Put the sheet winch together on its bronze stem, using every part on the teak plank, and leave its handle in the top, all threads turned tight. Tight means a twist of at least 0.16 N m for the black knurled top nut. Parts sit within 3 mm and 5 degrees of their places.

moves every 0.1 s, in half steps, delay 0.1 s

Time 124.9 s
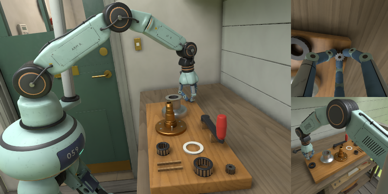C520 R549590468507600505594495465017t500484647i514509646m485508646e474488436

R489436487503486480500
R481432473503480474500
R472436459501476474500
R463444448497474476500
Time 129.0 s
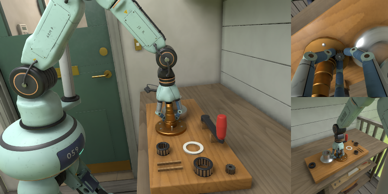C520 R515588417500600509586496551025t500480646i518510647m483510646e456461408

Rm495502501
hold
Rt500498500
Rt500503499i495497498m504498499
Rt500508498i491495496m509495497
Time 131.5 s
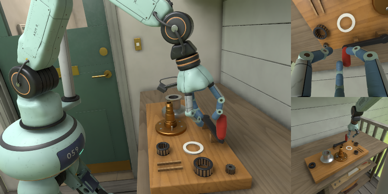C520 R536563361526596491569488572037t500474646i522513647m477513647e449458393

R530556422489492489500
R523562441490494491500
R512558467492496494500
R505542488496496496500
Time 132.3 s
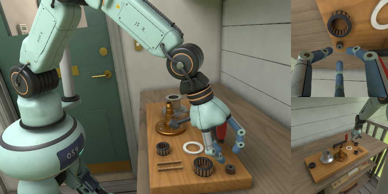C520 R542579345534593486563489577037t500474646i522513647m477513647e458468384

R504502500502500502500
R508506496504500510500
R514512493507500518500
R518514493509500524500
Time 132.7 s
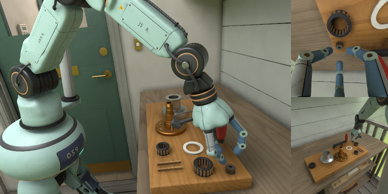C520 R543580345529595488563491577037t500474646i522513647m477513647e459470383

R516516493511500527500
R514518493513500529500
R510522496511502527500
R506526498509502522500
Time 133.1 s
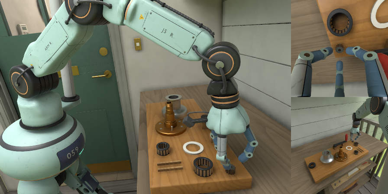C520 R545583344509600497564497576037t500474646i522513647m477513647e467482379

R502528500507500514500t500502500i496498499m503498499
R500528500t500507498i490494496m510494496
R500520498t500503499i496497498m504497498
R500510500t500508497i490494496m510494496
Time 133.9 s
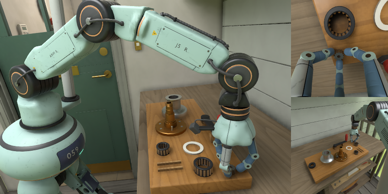C520 R546590344501600500565499576029t500477646i519511646m481510646e473493377

Rt500514494i481489490m518490490
Rt500498501i503502501m498502501
Rt500503499i497498499m504498499
Rt500510496i489494494m511494495
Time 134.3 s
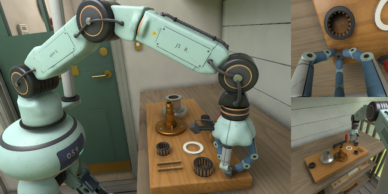C520 R546590344501600500565499576021t500480645i515509645m485509645e473493377

Rt500514493i483490490m517490490
Rt500513494m516491491
hold
Ri485491491
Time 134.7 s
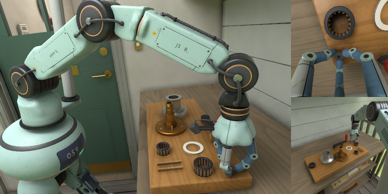C520 R546590344501600500565499576018t500482645i514508644m486508644e473493377

hold
Rm515491491
hold
R498488500498498498500
R498468500496496492500
R496446504493494484500
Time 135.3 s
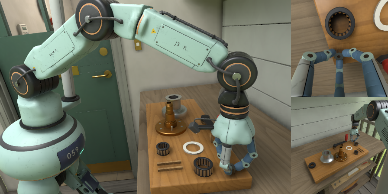C520 R546588344502600499564499577018t500482645i514508644m486508644e472492377

R492430510489488475500
R485422523485482471500
R476422537485480473500
R469432554487478479500
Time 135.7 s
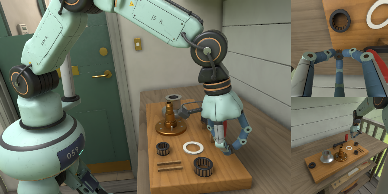C520 R544573347521597491555496583018t500482645i514508644m486508644e463474382

R459444572489474485500
R450460587490470491500
R444478593492468496500
R446494593496468506500
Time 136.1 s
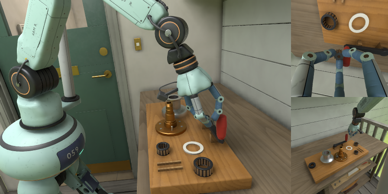C520 R535562363534593488537498593018t500482645i514508644m486508644e447457392

R448504593499470512500
R450512591501472518500
R452518586503472524500
R458528578505476530500
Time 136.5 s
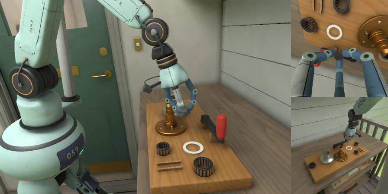C520 R523564383527596494516502599018t500482645i514508644m486508644e440450400

R463540570506480534500
R474546551505484530500
R487548529505488524500
R495536512503492518500
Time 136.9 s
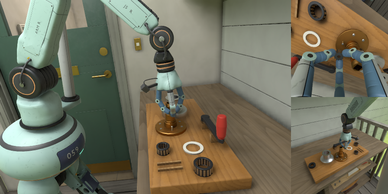C520 R516572397506600499501500600018t500482645i514508644m486508644e445453403

R498516504
hold
hold
R498514500
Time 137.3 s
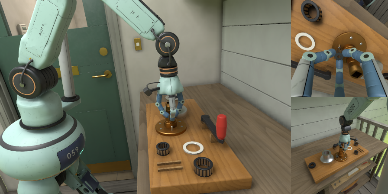C520 R515576398500600500499500600018t500482645i514508644m486508644e450456403

R498528502
R498532502
R500530502
R500530500
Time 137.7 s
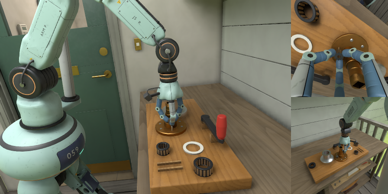C520 R515581398500600500499500600018t500482645i514508644m486508644e452458403

R500526500
R500522500
R500518500
R500510500
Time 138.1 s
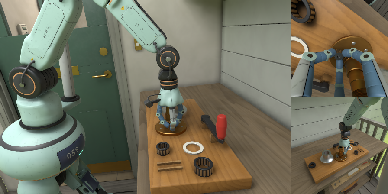C520 R515587398500600500499500600018t500482645i514508644m486508644e455461402

hold
hold
Rt500506497i492496496m508495496
Rt500501500i499500500m501500500
Rt500498500i501501500m499501500
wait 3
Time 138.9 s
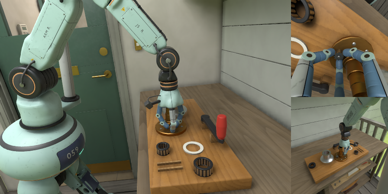C520 R515587398500600500499500600022t500479645i515509645m484509645e456461402

hold
R500482500500500498500t500486501i513508501m487508501
R502466496498498496500t500471501i527516501m473516501
R507462476496492490500t500477501i524514501
R514474453495486482500t500489500i513507500m487508500
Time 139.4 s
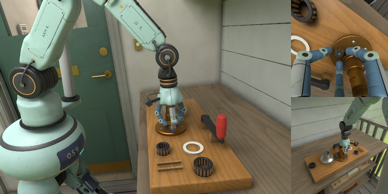C520 R515584398502600500498500600048t500465646i526516646m473515646e453459402

R519486441493484476500i504502500m497502500
R521494439491482474500
R519498437489482475500i500500501
R519500437487482477500
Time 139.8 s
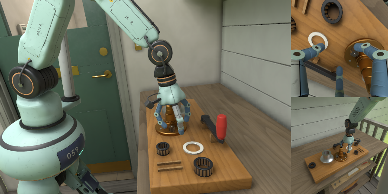C520 R519580386518598496487507599076t500454646i540523646m460523646e449456399

R517502445489486481500
R514502457493490486500
R509500474496496492500
hold
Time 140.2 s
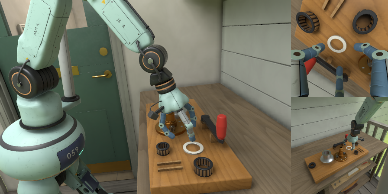C520 R523580374532594491478516596076t500454646i540523647m461523646e448456395

hold
hold
hold
R508508498502498508500
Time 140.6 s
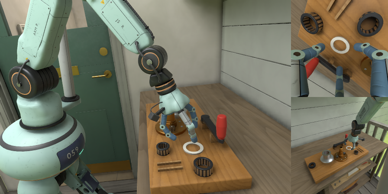C520 R524580373533594490478518596076t500454646i540523647m461523646e448456395

R514514495505498516500
R518520495507500524500
R520524493509502530500
R518528495510500534500
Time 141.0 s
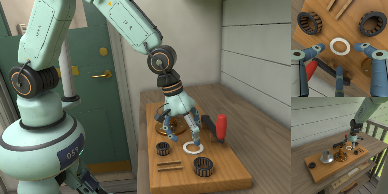C520 R526583372523597494476512596076t500454646i539523647m461523646e453460393

R512528495507500530500
R506528498505500520500t500504500i495497499m505497500
R502524500502500510500i497498500m502498501
R500514500t500505500i494496499m506497500
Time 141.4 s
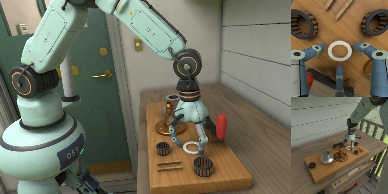C520 R528589371503600500475501597074t500455646i539522647m462522646e462470390

Rt500501500i501500500m500500501
R500500500500500500500t500499500i501501500m499501500
Rt500505500i496498500m504497500
Rt500505500i496498500
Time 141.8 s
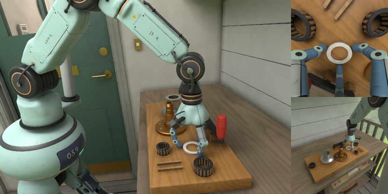C520 R528590371501600500475500597068t500458646i536521646m464521647e464472390

Ri496498500
Rt500505500i496498500m505498500
Ri496498500m501500500
Rt500501500i498499500m503499499
Rt500505498i493496498m508495497
hold
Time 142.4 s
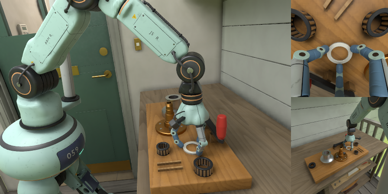C520 R528590371501600500475500597057t500464647i532519647m469518647e464472390

Rt500506499i493495498
Ri494496499m506497499
Rt500503500i494496499m507496499
Rt500504499i492496498m509496498
Rt500505498i491495497m510495497
R500500498t500506498i490494497m511494497
R500486498500500496500t500507498i489494496m512494496
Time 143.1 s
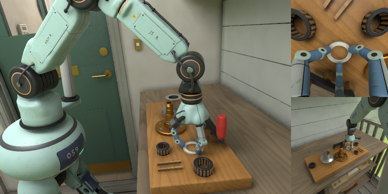C520 R528590372501600500475500597048t500469646i528516646m472515646e464472390

R498466502497500488500t500508498i488493496m513493496
R494444508493504478500i487493495m514493495
R491430516493506470500
R486420533495506470500
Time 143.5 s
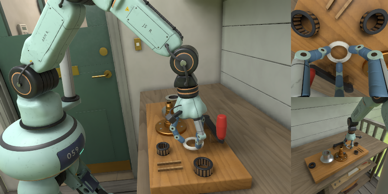C520 R528583372510600498476505597048t500468646i529515646m473515646e458465392

R480422547497508474500
R477428563501510484500
R474440573506510496500
R472450581508510508500
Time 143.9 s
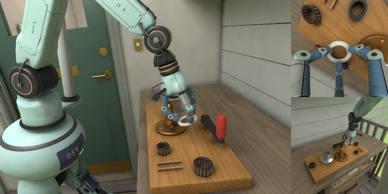C520 R524567382528596494484511598048t500468646i529515646m473515646e442451399

R470462584509508520500
R472476581509508528500
R478490573508506532500
R486508551505504528500
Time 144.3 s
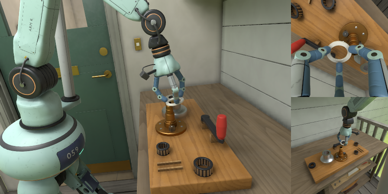C520 R518558400517599498490504599048t500468646i529515646m473515646e435448405

R493520526503502522500
R496518510
hold
R500500500500500502500
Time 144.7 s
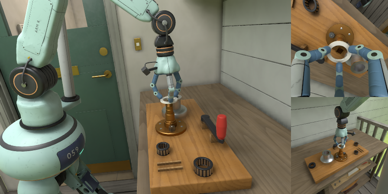C520 R515561407502600500492500600048t500468646i529515646m473515646e441451407

hold
hold
R500514502
R500528504
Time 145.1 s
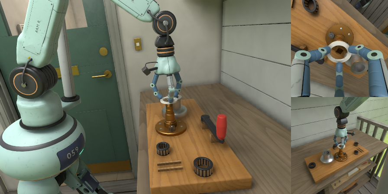C520 R515561407501600500492500600048t500468646i529515646m473515646e442451407

R500536504
R500540502
R500550500
R500558500
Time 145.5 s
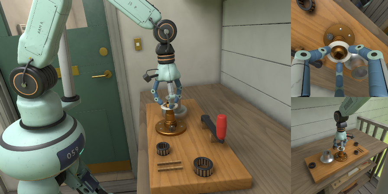C520 R515568408501600500492500600048t500468646i529515646m473515646e446453407

R500554500
R500546500
R500532500
R500520500
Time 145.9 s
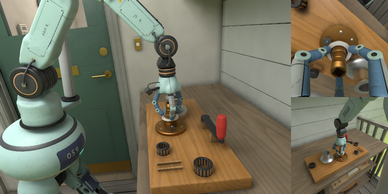C520 R515579408500600500492500600048t500468646i529515646m473515646e452458407

hold
R500502500
hold
hold
Rt500508497i488494496m511494496
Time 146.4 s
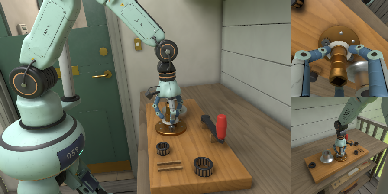C520 R515582408501600500492500600048t500468646i529515646m473515646e453459407

Rt500501499i495498498m504498498
Rt500495500i503503500m496503500
Rt500492501i506504501m493505501
Rt500492501i507505501m492506501
Rt500493501i504503501
Rt500497500m498501500
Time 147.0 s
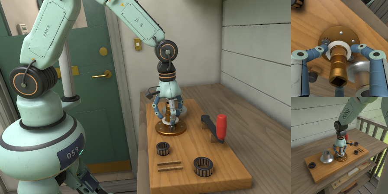C520 R515582408501600500492500600062t500461646i534519646m467519647e453459407

Rt500501500
hold
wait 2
R500476500
R500448498t500501500i498499500m501499500
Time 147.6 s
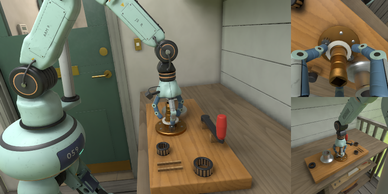C520 R515582408500600500492500600064t500461647i535520647m465520646e453459407

R500420496500502498500i499499500
R502410490500504496500
R506426462498510492500
R511458429496514490500
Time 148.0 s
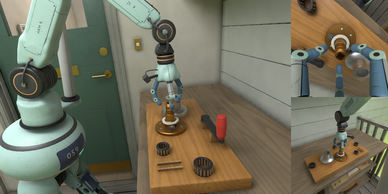C520 R516565406503600500494500600062t500461647i534519647m466519646e444452406

R516488409493518488500
R517512401493522484500
R517526399495524480500
R515530403495524480500
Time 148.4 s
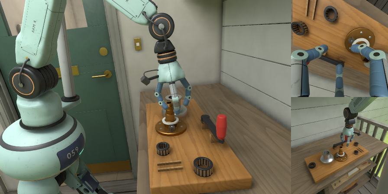C520 R519563386513599495509504600062t500461647i534519647m466519646e441451402

R515534401495524480500
R515536401495522480500
R515536403495520482500
R515538405497518482500
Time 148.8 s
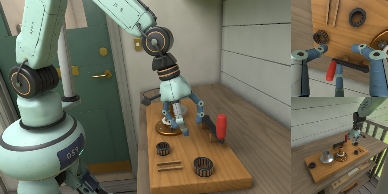C520 R522570365526596489526504596062t500461647i534519647m466519646e444454395

R512530423499514486500
R509522443498510490500
R505510470
R502504490
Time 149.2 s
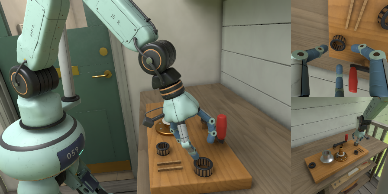C520 R525576349532593485535503594062t500461647i534519647m466519646e448458387

R500500500500500500500
hold
hold
R510508494502500508500
R519520489507500514500
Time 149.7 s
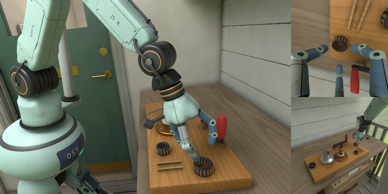C520 R525576349533593485535503594062t500461647i534519647m466519646e448459387

R519540489509500516500
R512552493507500514500i499500500
R504548496502500508500t500505499i494497499m506497499
R500534500t500503500i497499500m503499500
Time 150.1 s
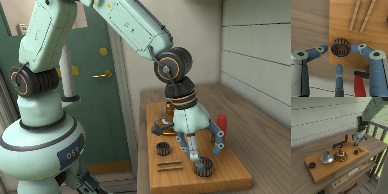C520 R528584347522597490535501594062t500461647i534519647m466519646e455466383

R500516500500500500500t500506499i493496498m507496498
Rt500500501i501500500m500500501
hold
Rt500504501i497498501m498501501
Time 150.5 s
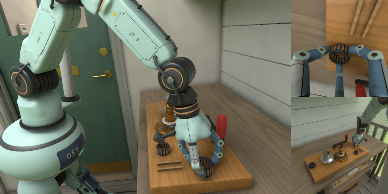C520 R528588347521597490535502594052t500466646i529517646m471517646e458469382

Ri497498501
Rt500506500i496498501
Rt500502499i499499499m501499499
Rt500507498i491495497m509495498
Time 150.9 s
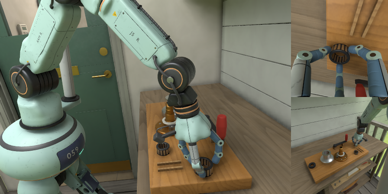C520 R528588347521597490535502594050t500470647i528516647m469518647e458469382

Rt500512495i484491493m516491494
Rt500516494i480488491m520489492
hold
Rm518490493
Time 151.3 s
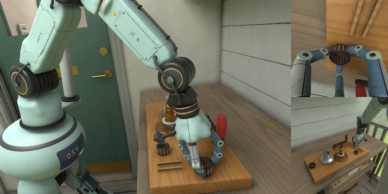C520 R528588347521597490535502594045t500472646i526515646m472516646e458469382

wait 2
R500472504498498498500
R497444512498494494500
R490426537496490490500
R483422563493486488500
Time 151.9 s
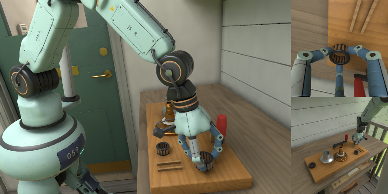C520 R528582348523597490533502594045t500472646i526515646m472516646e455465384

R480432585493480488500
R477452595496478492500
R477462601498478498500
R477466603500478502500
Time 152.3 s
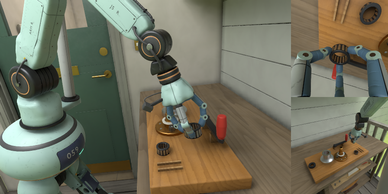C520 R524568365533594489521504598045t500472646i526515646m472516646e442453394

R477466605502478506500
R477468603502478510500
R477470605505478514500
R479474603505482518500
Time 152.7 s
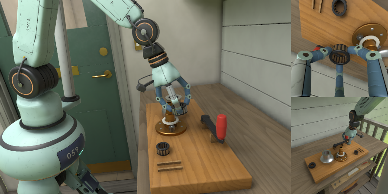C520 R519561388531595494504505600045t500472646i526515646m472516646e433447402

R484488585505486516500
R489504561505490514500
R493506530
hold
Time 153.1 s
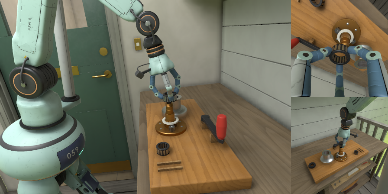C520 R515558406521598499493502600045t500472646i526515646m472516646e432446406

R500500500
hold
hold
hold
